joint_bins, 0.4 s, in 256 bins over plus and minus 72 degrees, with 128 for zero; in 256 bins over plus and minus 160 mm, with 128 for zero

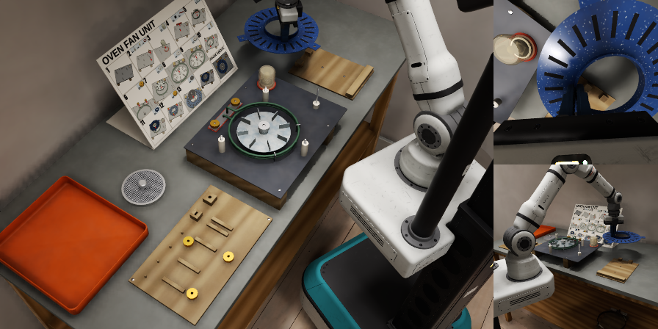R joints -6 35 92 0 53 -60, 636 59 154, 0 0 -100, 91 -40 0, 3. Torso joints 493. Base. Camera -401 826 1170, 52 -32 -79, -52 -85 0

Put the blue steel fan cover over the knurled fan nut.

117 108 155 128 120 136 0 128 128 128 128
